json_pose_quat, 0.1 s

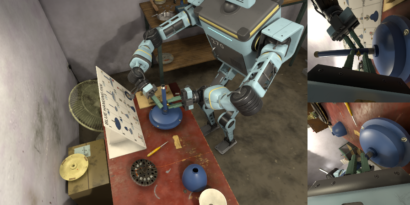R 584 42 881, -14 84 -52, -19 -54 -82, 14. L 535 59 880, 95 -30 0, 8 28 -96, 26. Camera 958 695 1733, -31 -60 -74, -83 54 -9
{"right": {"position": [0.584, 0.042, 0.881], "rotation": [0.477, -0.871, 0.050, 0.107], "gripper": 0.014}, "left": {"position": [0.535, 0.059, 0.880], "rotation": [0.497, -0.330, 0.627, -0.501], "gripper": 0.026}}

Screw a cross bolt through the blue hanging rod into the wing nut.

{"right": {"position": [0.584, 0.041, 0.881], "rotation": [0.477, -0.871, 0.049, 0.108], "gripper": 0.000}, "left": {"rotation": [0.369, -0.464, 0.535, -0.602], "gripper": 0.034}}
